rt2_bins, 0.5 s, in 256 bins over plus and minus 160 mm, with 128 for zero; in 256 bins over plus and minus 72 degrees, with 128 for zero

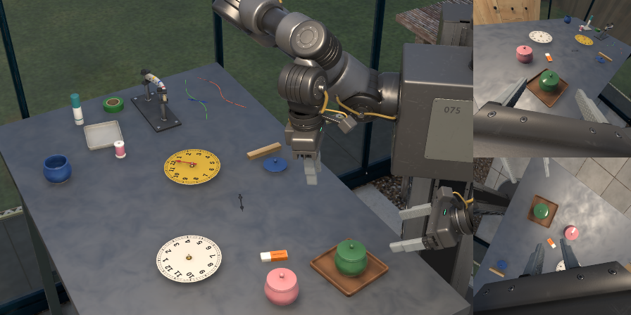R 376 -344 298, 1 14 -99, 100 -9 0, 32. L 361 -154 151, -15 -85 -50, -99 17 0, 96. Camera 1547 -267 1244, -78 -16 -61, -18 98 -3

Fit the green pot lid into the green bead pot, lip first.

0 128 128 128 128 128 128 181 129 132 134 128 128 128 33
